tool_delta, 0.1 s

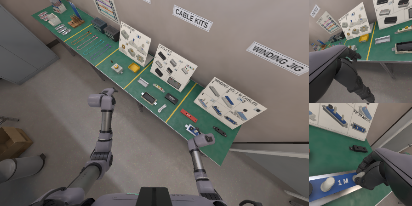R 420 909 46, 4 100 -1, 99 -4 15, 11, tips 15 34 124, 22 59 125, 5 62 126, -12 42 56, -28 40 51. L -309 731 327, 0 100 0, -2 0 -100, 96, tips 15 12 123, 26 -105 124, 5 -106 125, -16 -106 122, -40 -102 103. Base. Camera 968, 0 93 36, 100 0 0

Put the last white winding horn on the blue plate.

R500500500500500500513t500491500i501509501m500508500r500499504l500499503 L500500500 B500500500
